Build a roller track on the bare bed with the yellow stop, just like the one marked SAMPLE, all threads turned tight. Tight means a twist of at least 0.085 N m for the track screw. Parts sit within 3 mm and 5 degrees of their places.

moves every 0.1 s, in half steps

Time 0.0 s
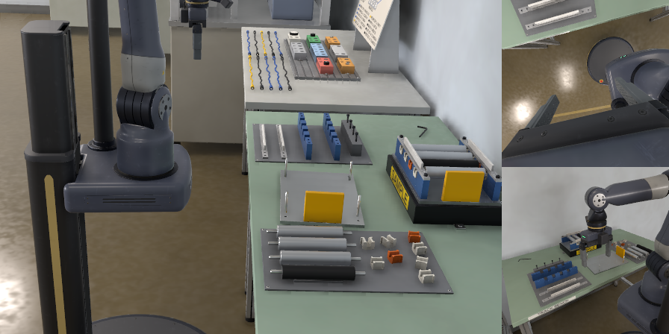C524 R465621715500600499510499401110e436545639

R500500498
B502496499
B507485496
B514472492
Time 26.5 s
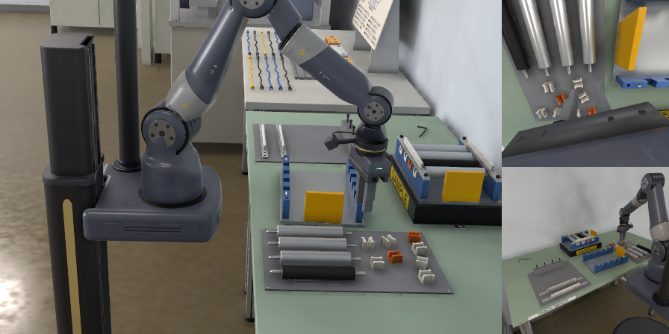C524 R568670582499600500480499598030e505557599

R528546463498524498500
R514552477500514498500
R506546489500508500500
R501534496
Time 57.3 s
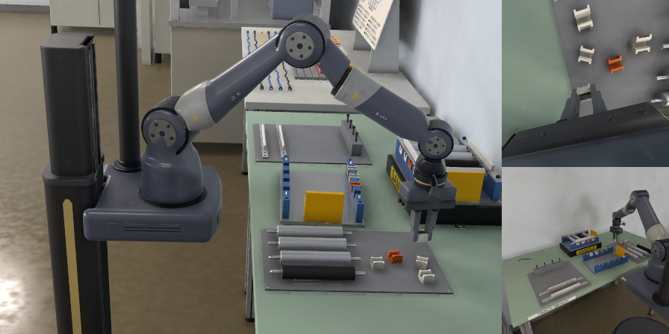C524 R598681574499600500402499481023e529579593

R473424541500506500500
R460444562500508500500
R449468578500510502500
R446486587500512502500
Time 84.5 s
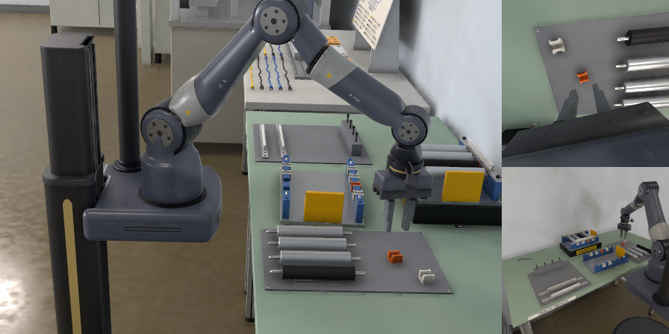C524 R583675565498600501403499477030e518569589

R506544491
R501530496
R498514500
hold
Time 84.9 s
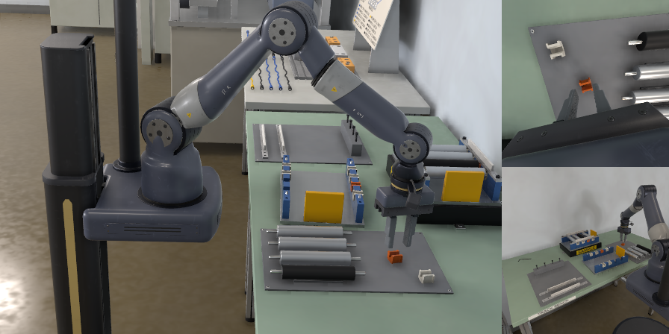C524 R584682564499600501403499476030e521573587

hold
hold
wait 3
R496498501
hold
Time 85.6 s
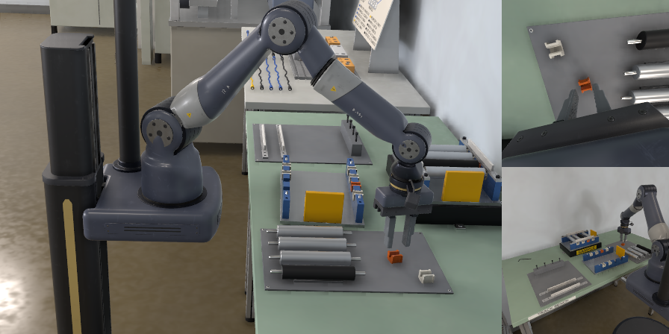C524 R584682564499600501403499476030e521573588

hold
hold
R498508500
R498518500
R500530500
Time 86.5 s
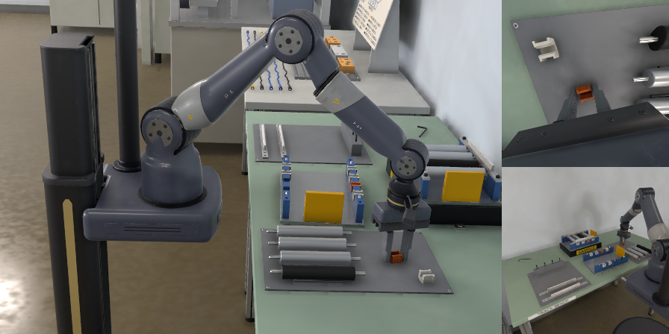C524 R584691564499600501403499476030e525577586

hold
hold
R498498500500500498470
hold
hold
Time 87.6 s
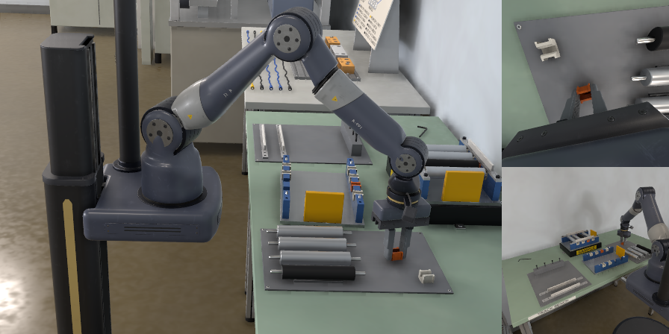C524 R583688564499600500403500476023e523575587

R493422507500502500500
R480412524
R465418541500504502500
R450438562500508502500
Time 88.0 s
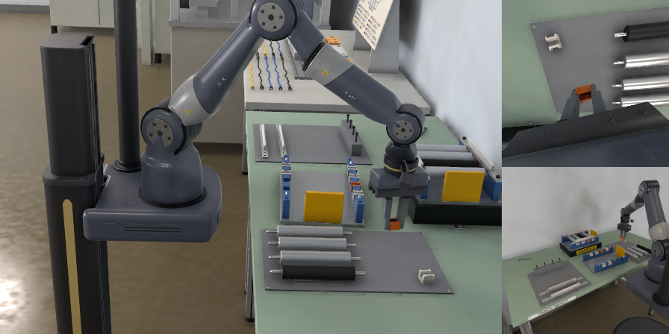C524 R580671569499600500402499478023e514565592

R438462576500508500500
R432482583500508500500
R430494584500510500500
R432500583500510502500
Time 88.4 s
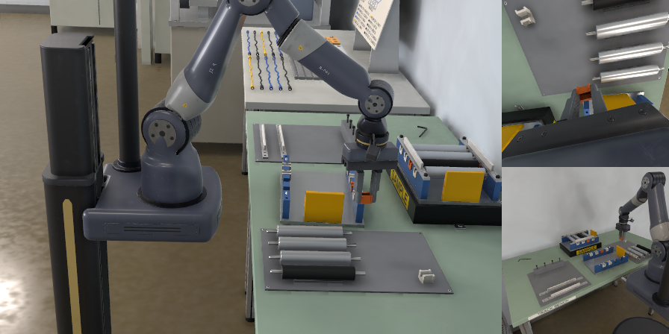C524 R566666586500600499401500485023e502555601

R432500585500510502500
R432500585502510500500
R432498583502510500500
R430498584502510500500
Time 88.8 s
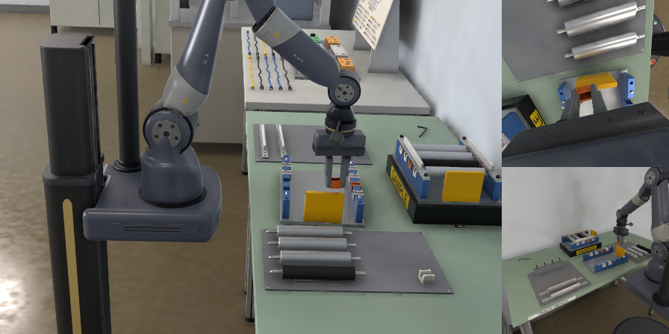C524 R551666605500600499400500492022e490550609

R432500583500508500500
R432500585500508502500
R432500583502510502500
R436504576502508500500
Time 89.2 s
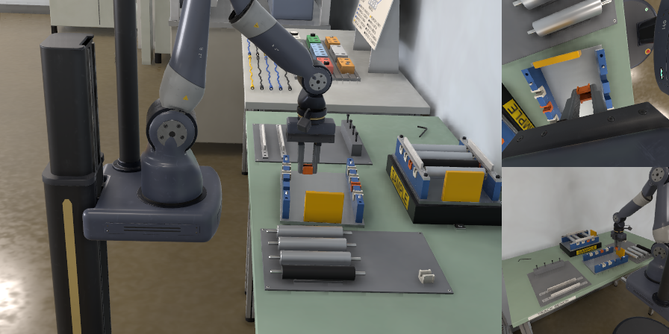C524 R537667623499600499400499499022e480547614

R443512569502508500500
R460526550
R479536528502504502500
R490538514
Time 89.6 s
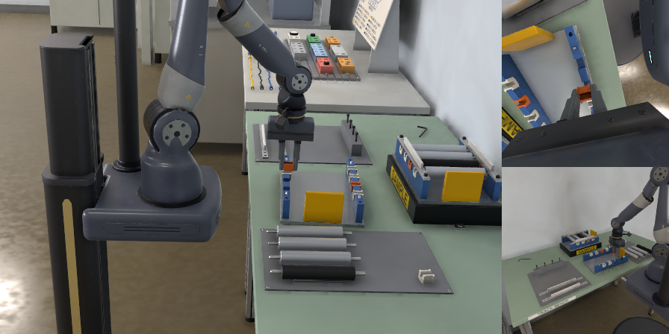C524 R528672634499600499400499504022e479547617

R497530505500500500500
R500516500
hold
hold
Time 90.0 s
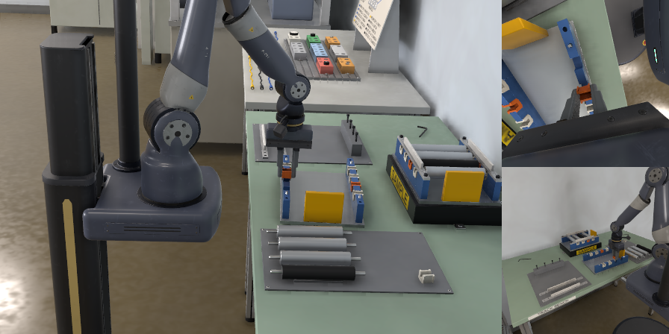C524 R527676635499600499400499504022e483548619

hold
hold
R500500498
R502500498
hold
R500500498
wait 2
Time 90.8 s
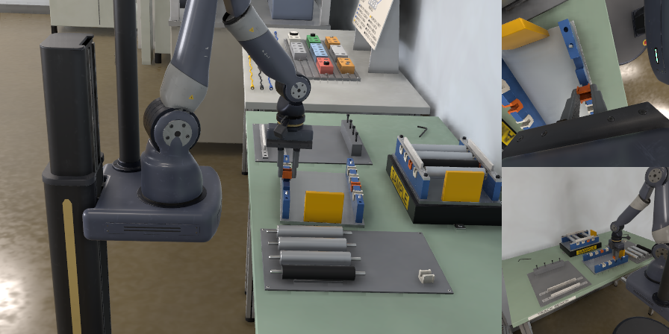C524 R528676634499600499400499503022e483548619

R500506498
R499512496
R498514498
R498514498
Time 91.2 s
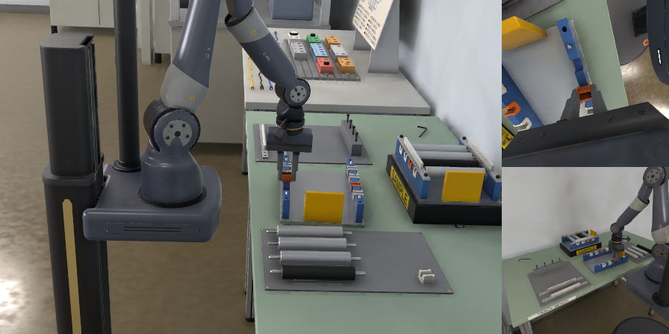C524 R528678634499600499400499503022e485548620

R500516498
R500520498
R500520498
R500516498
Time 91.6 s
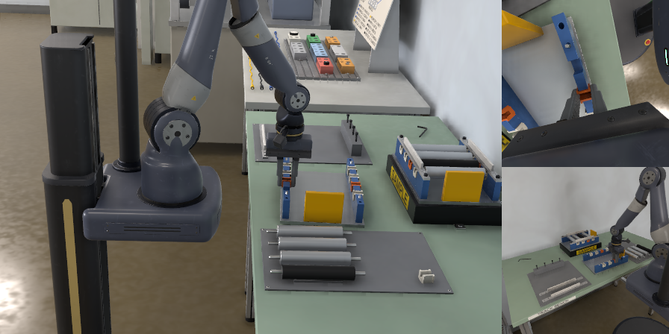C524 R528683634499600499400499503022e489550621

hold
R500502498
R500504498500502500500
hold
hold
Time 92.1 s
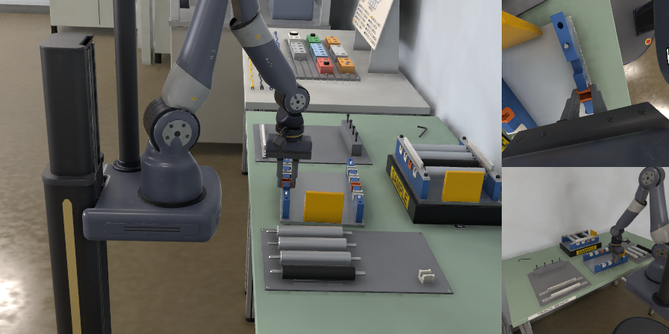C524 R528683634499600499400499504022e490550621

R500504498500500500510
R500504498500500500508
R500502498
hold
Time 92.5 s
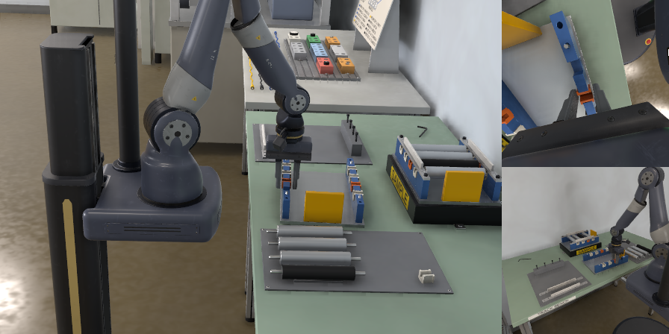C524 R528683634499600499400499504030e490550622

hold
hold
R498486498
R500470498
R503448493
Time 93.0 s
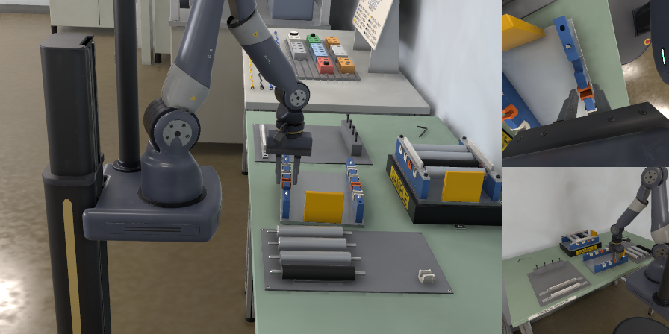C524 R528679634499600499400499504030e487549620

R510434486500498500500
R525442467
R539460446500496500500
R556480429500496500500
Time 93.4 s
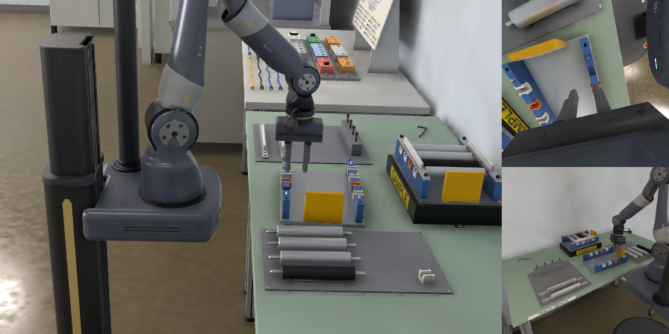C524 R534668626500600500400500502030e479547615

R565494417500496500500
R568500413498494500500
R568500413498494500500
R566502413498494500500
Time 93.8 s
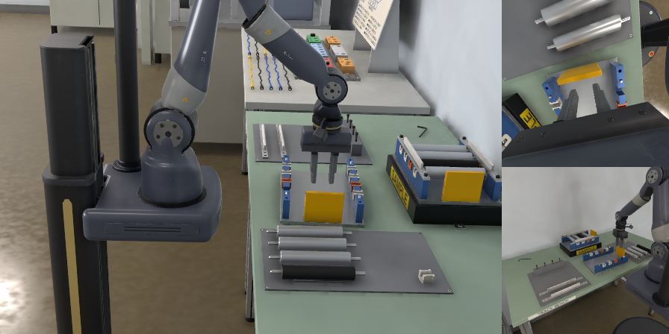C524 R548668608499600500400499498030e488549611

R566502413498494500500
R566502413500494498500
R566500413500494498500
R566500415
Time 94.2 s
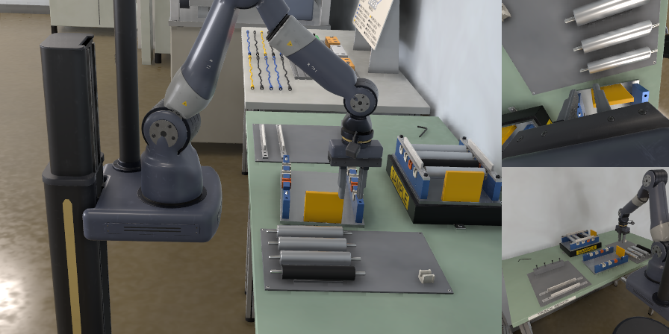C524 R563668589499600500400499494030e499554603

R566500415498496500500
R566500415498494500500
R564500415500494498500
R564500414500494498500
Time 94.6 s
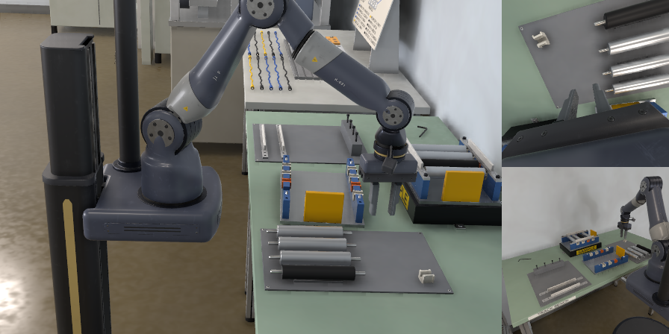C524 R577668571499600500400499490030e510561594

R564500415500494500500
R564502415500496500500
R563506418498496498500
R553518432498496498500
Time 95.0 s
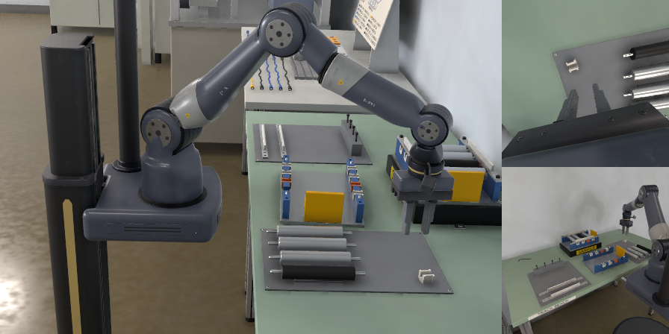C524 R591669553499600500401499486030e520573585

R541532446500496500500
R526544465
R515550479500498498500
R507544493
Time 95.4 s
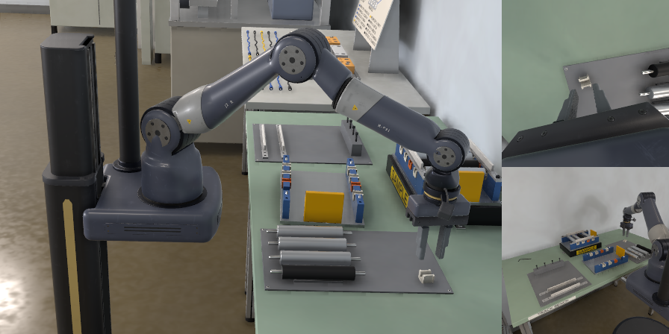C524 R596679546499600501401499484030e527584579

R502532498
R500516500
hold
hold
hold
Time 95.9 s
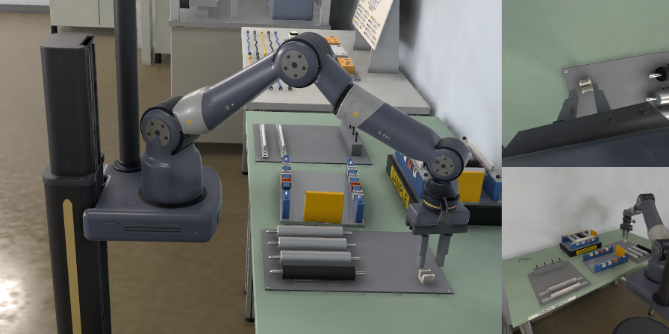C524 R597682545499600500401499484030e529586578

hold
R496498503
hold
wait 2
R496506501
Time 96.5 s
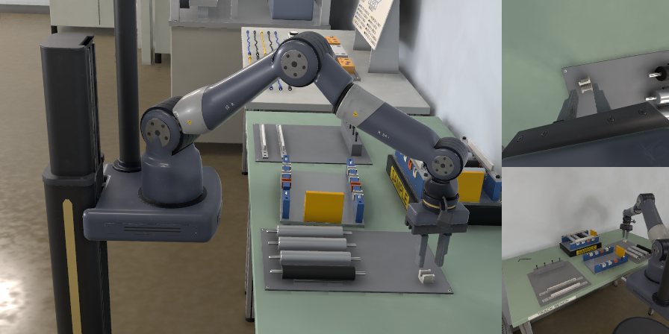C524 R597682546499600500401499484030e529586578

R496516501
R496530501
R496536501
R498530500
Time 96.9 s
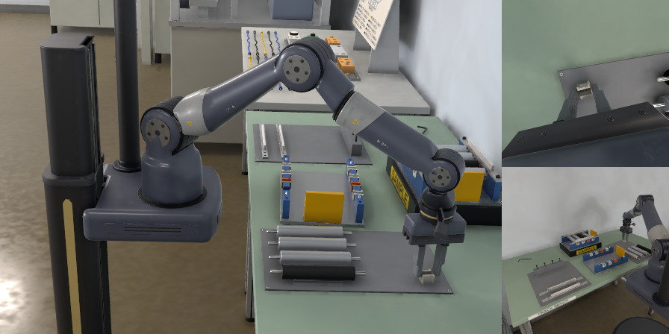C524 R596689546499600500401499484030e530588577

R498520500
hold
R498502500
hold
R498498500500502500470
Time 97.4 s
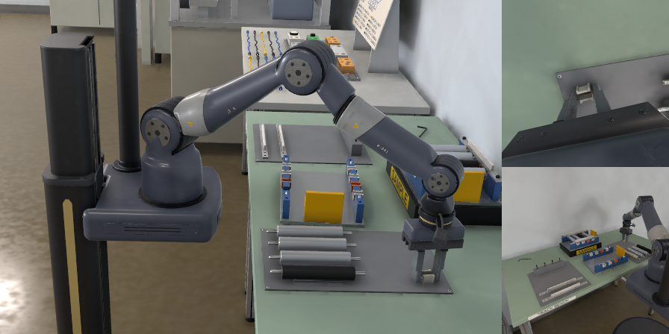C524 R596691546499600500401499485030e531590577

hold
hold
hold
hold
hold
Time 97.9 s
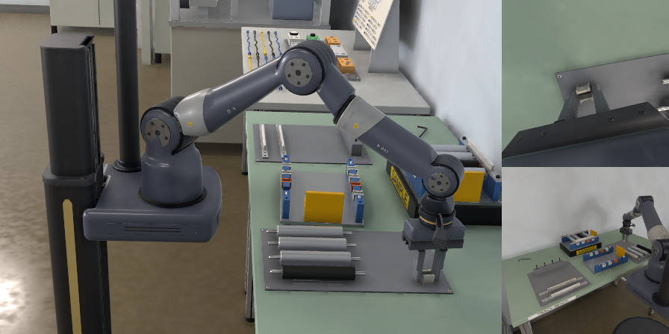C524 R596691546499600500401499485023e531590577

hold
hold
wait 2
R498486500
R498468500
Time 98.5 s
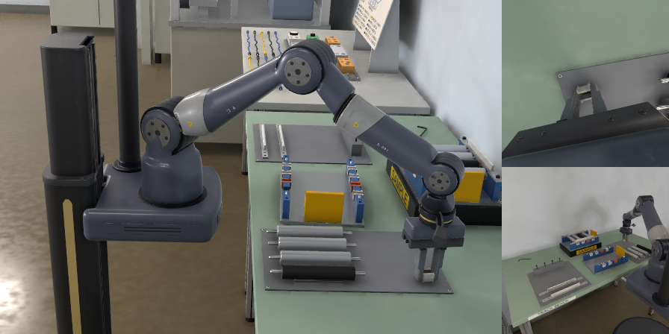C524 R596689546499600500401499485022e530589577

R496442503
R491422508
R478410522
R461418542500502500500
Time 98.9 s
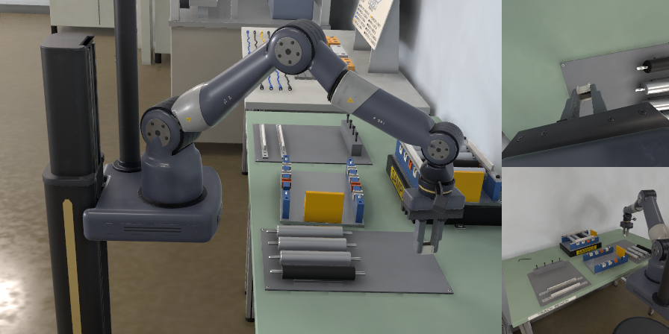C524 R593673549500600500401500485022e525580580

R444436561500504500500
R431462571500506502500
R427484578500506502500
R427494580500506500500
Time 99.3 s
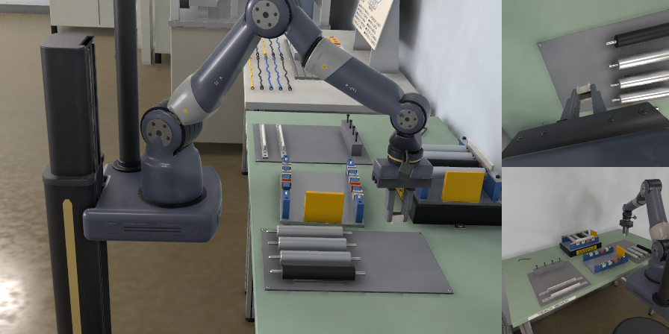C524 R579666565499600500401499490022e513565590

R425498580500506500500
R423498581500506500500
R425500580500506502500
R427500580502506502500
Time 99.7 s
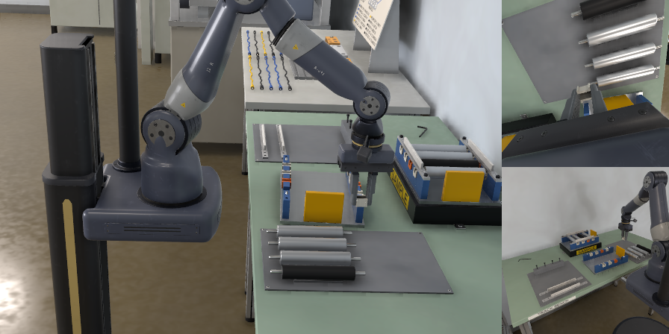C524 R563666582499600499400499494022e501555599

R425498580502506500500
R425498580500506500500
R425498580500506502500
R427500580502504502500
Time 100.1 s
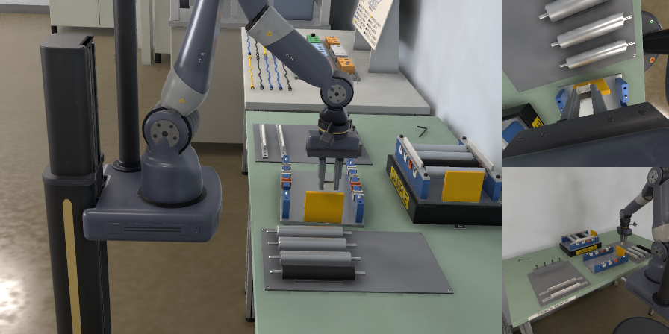C524 R547666600499600499400499498022e489549607

R427500580502504500500
R427500580500506500500
R430504575500506502500
R439510566502504502500
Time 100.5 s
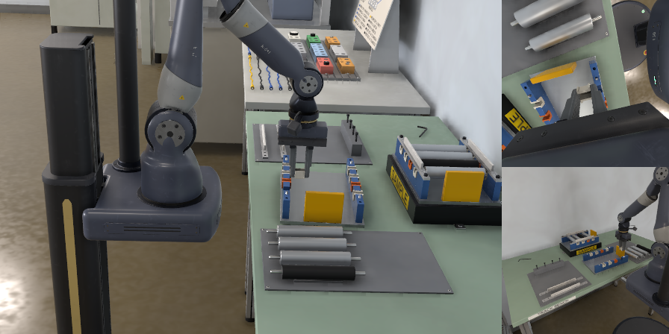C524 R532667617499600499400499502022e477546612

R455526547502504500500
R475538529
R490538512
R496530503
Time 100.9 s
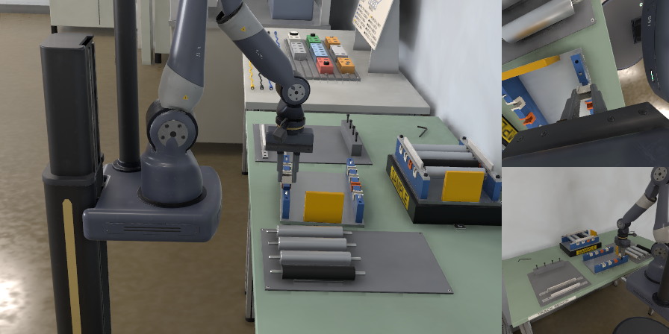C524 R527674622499600499400499504022e478546614

R500516500
hold
hold
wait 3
R502500498
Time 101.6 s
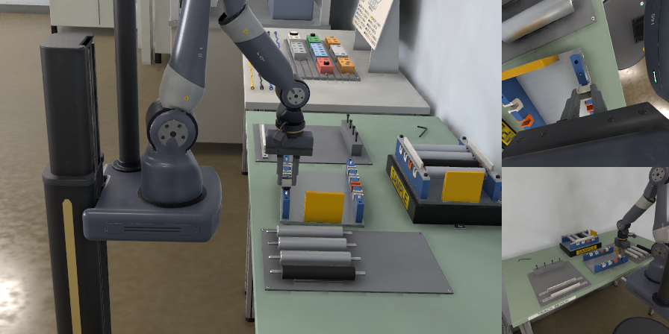C524 R527675622500600499400500504022e481547615

hold
R500500498
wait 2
R500506498
R500512498
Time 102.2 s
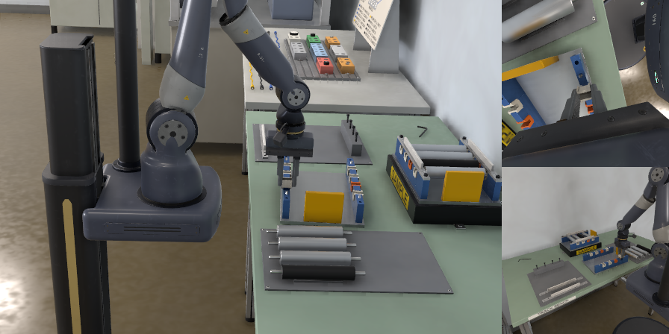C524 R527676622499600499400499504022e481547615

R500516498
R500516498
R498518498
R498522498
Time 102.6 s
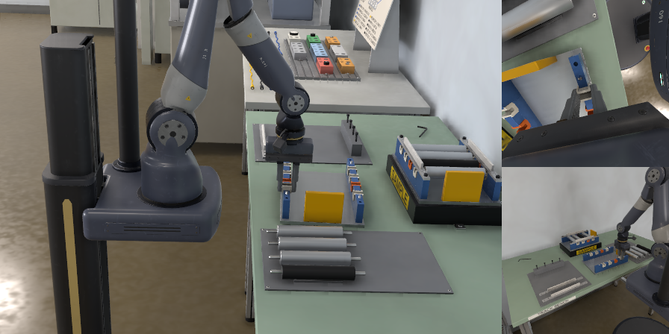C524 R527680622499600500400499504022e485548615

R500520498
R500516498
hold
hold
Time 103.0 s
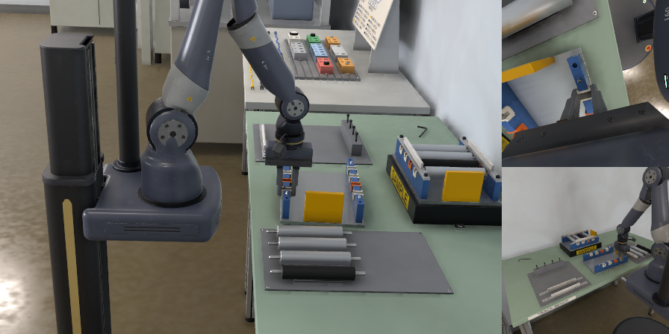C524 R527682622500600500400500504022e488549616

R500504498500500500510
R500504498500500500508
hold
hold
hold
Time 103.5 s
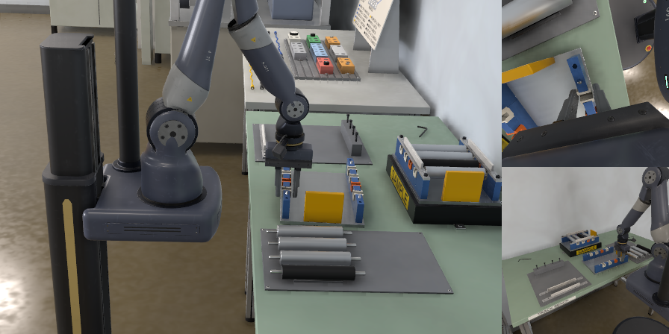C524 R527683622500600500400500504030e489549616

hold
R500486498
R500470498
R499452494500496500500
R500440490500488500509
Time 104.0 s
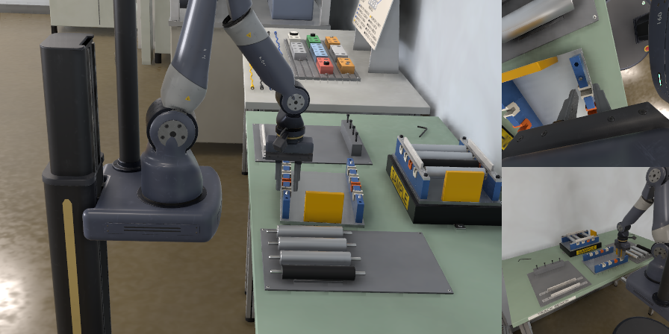C524 R527677621500600499400500503030e483547615

R502446479500474500500
R507462470500462502500
R509476458500448502500
R510486452500438500500
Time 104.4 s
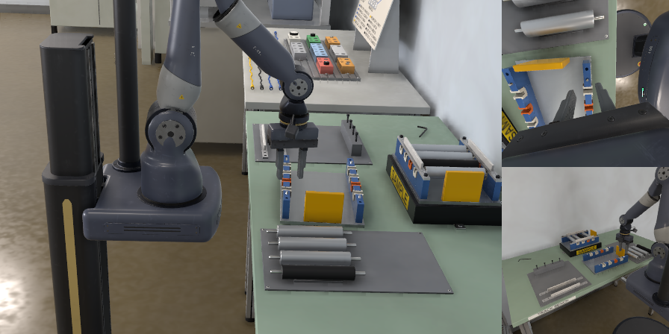C524 R528668615499600500403499475039e474546612

R509494448500434500500
R509498446498432500500
R511500445498430500500
R511500447500430500500
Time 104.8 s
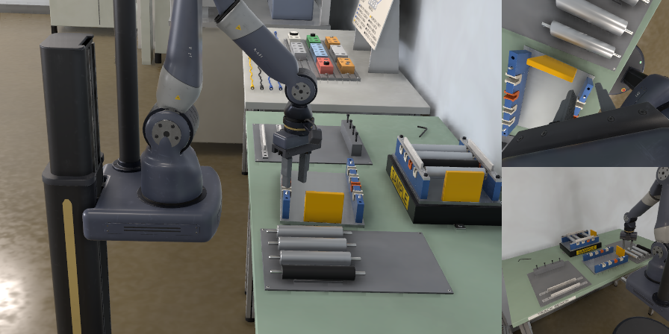C524 R530667604499600500427499432039e475546609

R511500447500432500500
R509500448498432500500
R509504446498432500500
R509510448500434500500
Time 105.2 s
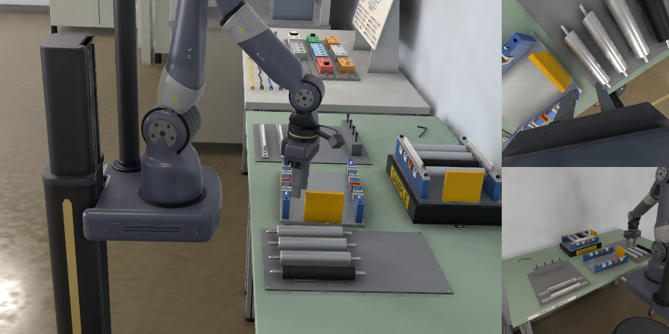C524 R532668593499600500470500405039e478546606

R508526456500444500500
R506538466500456498500
R503540481500474500500
R501532492498490500500
